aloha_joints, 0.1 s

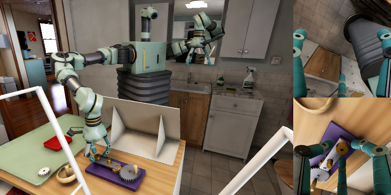R joints 83 79 -107 92 -114 77 49, 393 -544 68, 1 0 -100, -53 85 0, 42, tips 0 -29 147, 25 15 146, -24 14 147. L joints 119 36 -85 120 -99 119 -44, 359 134 405, 0 0 -100, 0 -100 0, 142, tips 0 82 147, 71 -41 147, -71 -41 147. Torso joints 476. Base. Camera 942 -725 526, -73 59 -34, 62 78 2
[2.075, 0.631, -1.484, 2.093, -1.733, 2.082, -0.765, 1.00, 0.000, 0.082, 0.147, 0.071, -0.041, 0.147, -0.071, -0.041, 0.147, 1.443, 1.386, -1.867, 1.599, -1.988, 1.346, 0.857, 0.29, 0.000, -0.029, 0.147, 0.025, 0.015, 0.146, -0.024, 0.014, 0.147, 0.476, 0.000, 0.000, 0.000]

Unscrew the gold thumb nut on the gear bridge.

[2.077, 0.631, -1.484, 2.090, -1.731, 2.084, -0.768, 1.00, 0.000, 0.082, 0.147, 0.071, -0.041, 0.147, -0.071, -0.041, 0.147, 1.420, 1.390, -1.835, 1.607, -2.004, 1.359, 1.609, 0.29, 0.000, -0.028, 0.147, 0.025, 0.015, 0.146, -0.025, 0.015, 0.147, 0.475, 0.000, 0.000, 0.001]
